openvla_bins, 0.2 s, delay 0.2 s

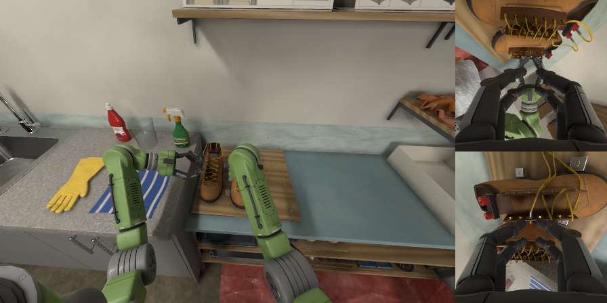R 29 81 745, -8 23 97, -3 97 -24, 14, tips 18 -15 146, 18 15 147, -18 15 147, -18 -15 147. L -117 57 663, 84 14 52, 2 -97 24, 14, tips 18 15 147, 18 -15 147, -18 -15 147, -18 15 147. Base. Camera 728, 1 -74 -67

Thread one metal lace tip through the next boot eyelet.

122 129 133 128 147 122 29 128 128 128 128 128 128 128 128 128 128 128 128 128 128 128 128 128 128 29 128 128 128 128 128 128 128 128 128 128 128 128 128 128 128
